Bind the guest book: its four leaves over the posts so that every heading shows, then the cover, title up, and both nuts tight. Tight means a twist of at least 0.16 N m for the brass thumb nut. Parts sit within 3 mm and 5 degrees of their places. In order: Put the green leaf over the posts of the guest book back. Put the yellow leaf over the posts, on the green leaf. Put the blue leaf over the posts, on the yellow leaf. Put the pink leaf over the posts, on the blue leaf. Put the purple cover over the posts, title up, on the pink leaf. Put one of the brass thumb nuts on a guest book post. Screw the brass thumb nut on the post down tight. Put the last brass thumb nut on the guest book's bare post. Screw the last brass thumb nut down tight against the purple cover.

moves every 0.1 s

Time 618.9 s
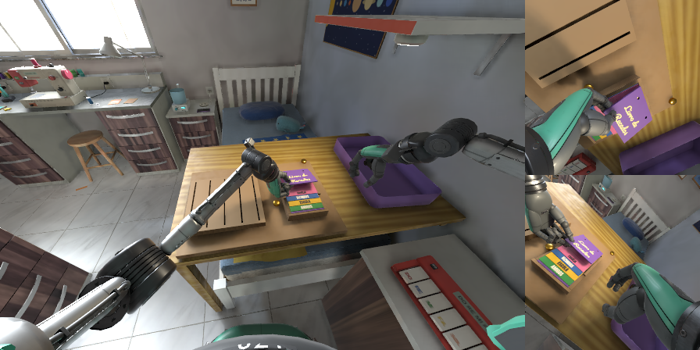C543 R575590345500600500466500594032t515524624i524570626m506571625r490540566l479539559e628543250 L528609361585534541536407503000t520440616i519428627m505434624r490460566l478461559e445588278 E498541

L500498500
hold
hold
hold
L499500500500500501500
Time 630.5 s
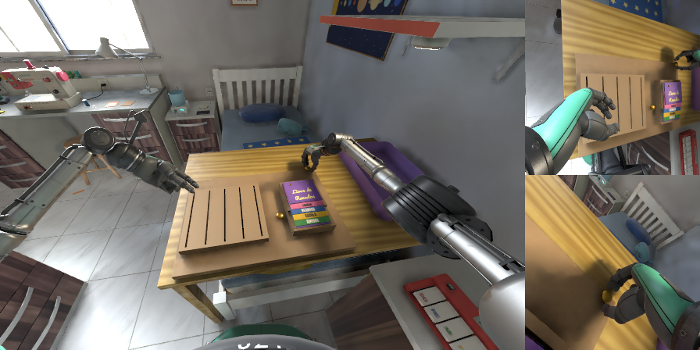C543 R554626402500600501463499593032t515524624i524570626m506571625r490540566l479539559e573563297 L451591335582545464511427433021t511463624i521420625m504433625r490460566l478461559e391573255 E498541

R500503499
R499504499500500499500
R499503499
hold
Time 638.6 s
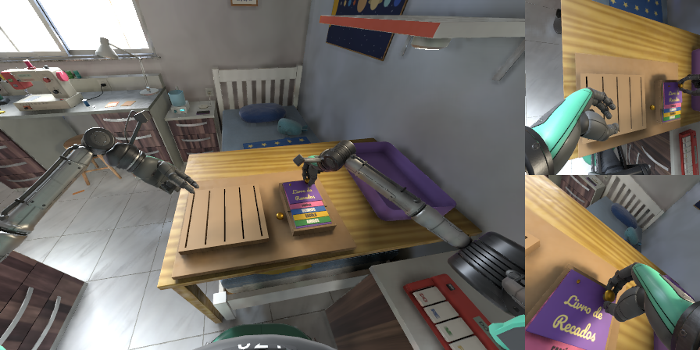C543 R545616369500600500497500600017t514530624i525562625m506561625r490543556l478542551e599576276 L451592335582545464511427433021t511463624i521420625m504433625r490460566l478461559e391573255 E498541

R498501497500544499500
R498501497500543499500
R498501498499543500500e467507517
R499500499499543500500
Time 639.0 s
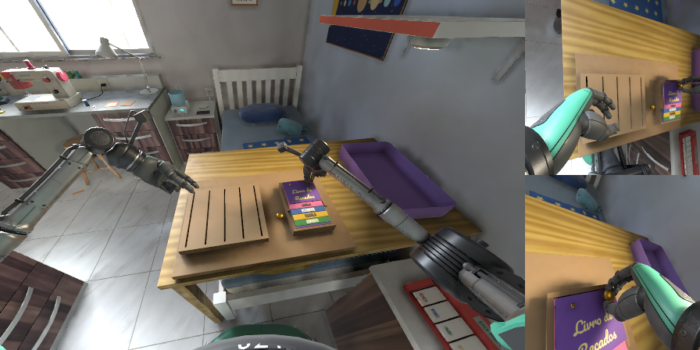C543 R545615369499600500557500582017t515529624i525562625m506560625r490543556l478542551e587580281 L451591335582545464511427433021t511463624i521420625m504433625r490460566l478461559e391573255 E498541

R499500500500540499500
R499500500500526499500
hold
hold
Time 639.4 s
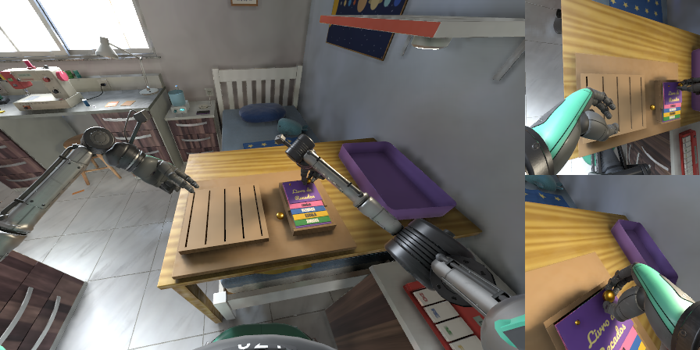C543 R545615369500600500579500561017t515529624i524562625m506560625r490543556l478542551e577581285 L451591335582545464511427433021t511463624i521420625m504433625r490460566l478461559e391573255 E498541

Rt502509498i498492498m500496499
R500500500500498500500t501503499i499497499m500499499
R499500500500496500500t500499500i500501500m500501500
R499500499500493500500t500499500i500502500
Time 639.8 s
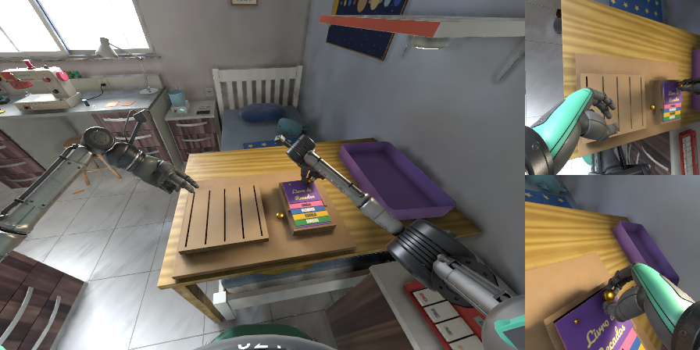C543 R545615369500600500577500564020t515528624i524563625m506561625r490543556l478542551e578581285 L451591335582545464511427433021t511463624i521420625m504433625r490460566l478461559e391573255 E498541

R499499499500486500500t500498500i500502500m500502500
R498499498500478500500t500498500i500502500m500503500
R499500498499464501500t500495500i500505500m500508500r500499501l500499501e533496486
R500500497499451501500t500495500i500507500m500510500r500500503l500500503
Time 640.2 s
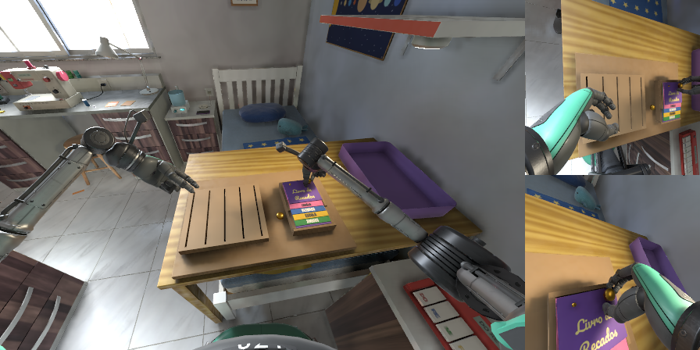C543 R545615368500600499543500590029t515524624i524568626m506567625r490542557l478542551e586580281 L451591335582545464511427433021t511463624i521420625m504433625r490460566l478461559e391573255 E498541

R501500497500445501500t500497500i499507500m500509500r500499504l500499504
R502499499500445501500i499503500m500503500r500499503l501497504
R503499500500446501500i499500500r500497504l501498505
R504499501501447501500i500498500m500498500r500498504e520478499
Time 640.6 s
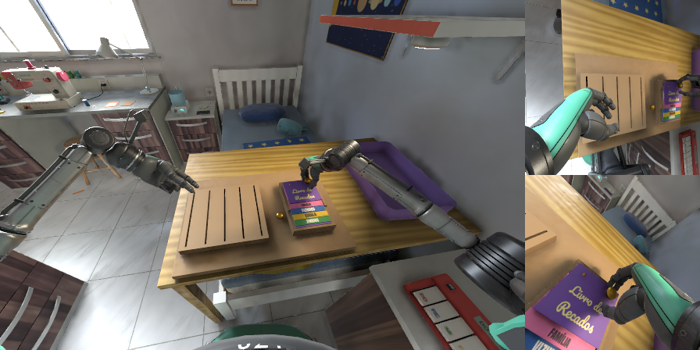C543 R545616367501600499465501593035t515522624i523572626m506572625r490540562l479539557e601575275 L451591335582545464511427433021t511463624i521420625m504433625r490460566l478461559e391573255 E498541

R503499502501448502500r500498503e509480507
R503498503500451502500r500500502l500500502
R502499503500451501500r500500502
R502499503500448501500
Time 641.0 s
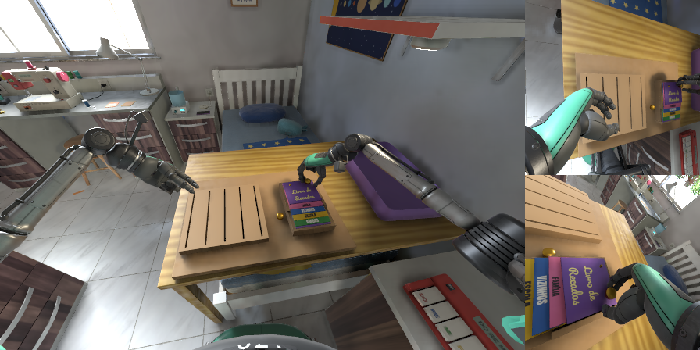C543 R546616369501600500411501545034t515522624i524572626m506571625r490540565l478539560e600569281 L451592335582545464511427433021t511463624i521420625m504433625r490460566l478461559e391573255 E498541

R500499503500448501500r500501501
R497499502500449500500
R496499501500456500500
R497498500500475500500
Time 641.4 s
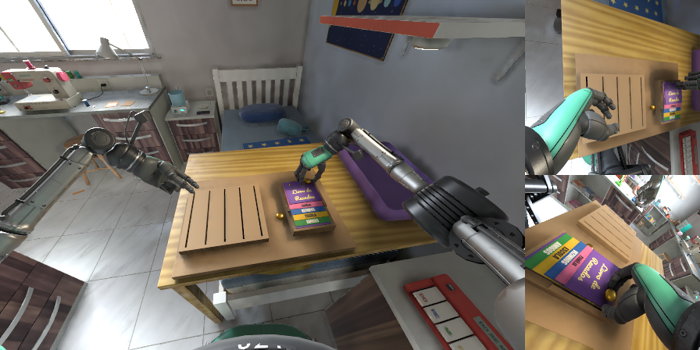C543 R545615369499600500402499479034t515522624i524571626m506571625r490540566l478539560e582562295 L451592335582545464511427433021t511463624i521420625m504433625r490460566l478461559e391573255 E498541

R500499499
hold
hold
hold
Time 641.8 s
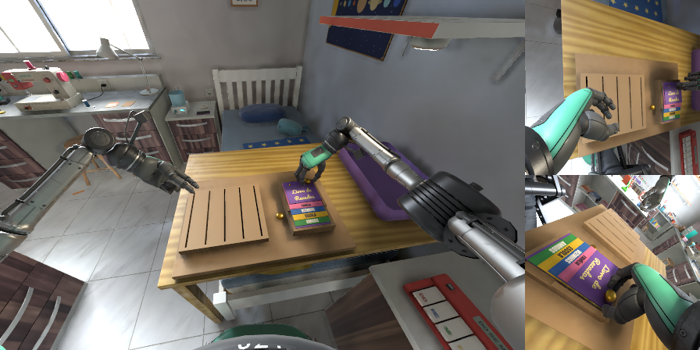C543 R545615369500600500403500477034t515522624i524571626m506571625r490540566l478539560e579561297 L451592335582545464511427433021t511463624i521420625m504433625r490460566l478461559e391573256 E498541

R499500501t500501500i500498500m500499500
R498500501500502500500t500505500i500494500m500495500
R498500501500504500500
R500501500500505500500t500504500i500494500m500495500
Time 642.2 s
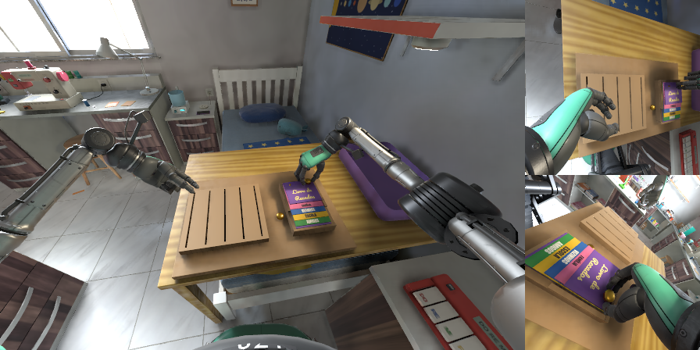C543 R545616369500600500402500481025t515526624i524566626m506567625r490540566l478539560e580561297 L451592335582545464511427433021t511463624i521420625m504433625r490460566l478461559e391573255 E498541

R500500500500505500500t500504500i500494500m500495500
R501500500500507500500t500504500i500494500m500495500
R501500500500512500500t500504500i500499500m500495500
R502500500500518500500t500499500m500495500
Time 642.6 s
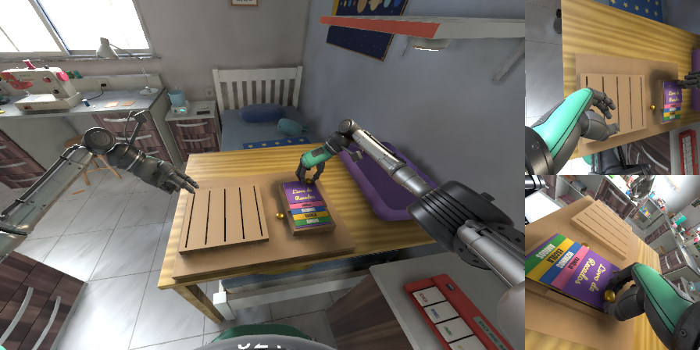C543 R545616369500600500400500495020t514528625i524563626m506562626r490540566l478539560e584563294 L451592335582545464511427433021t511463624i521420625m504433625r490460566l478461559e391573255 E498541

R502501499500530500500t501502500i499496499m500499500
R503501498501541500500t501507498i499493498m500497498r500500499l500500499e539514469
R502500497501547500500t502513497i499492498m500496498r500500497l501500497
R500501497500548500500t502515496i499491498m500494497
